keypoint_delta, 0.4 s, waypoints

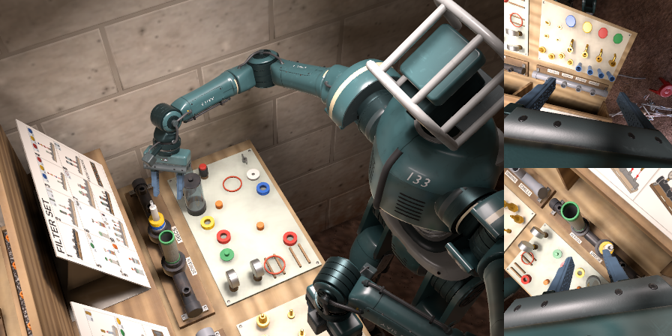R -283 1304 970, -9 91 -41, -98 -1 19, 52. L 90 1117 491, 0 100 0, 48 0 -88, 110. Base. Camera 1530, -4 78 62, 100 5 0

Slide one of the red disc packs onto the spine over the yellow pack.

R612604504507499498498500498 L500500500 B500500500
